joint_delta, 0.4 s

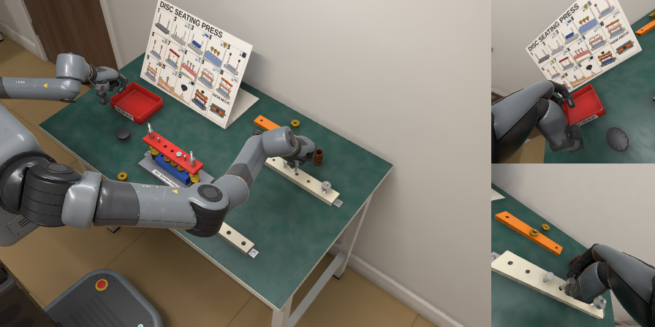R joints 51 49 -70 65 48 -36 48, 729 -310 81, 1 0 -100, 100 -5 1, 10, tips 17 32 124, 25 59 125, 6 58 124, -13 41 58. L joints 2 58 -33 128 13 -74 69, 490 259 144, 0 0 -100, -97 -26 0, 19, tips 17 -22 108, 26 -70 109, 6 -44 75, -13 -40 67. Torso joints 729. Base. Camera -29 -815 1222, 45 42 -79, 69 -73 0

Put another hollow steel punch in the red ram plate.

R480587515725429405602490t502512496i499493498m500497498r500502498 L500500500499500501500500t500500500i500500500m500500500r500500499 B500500500
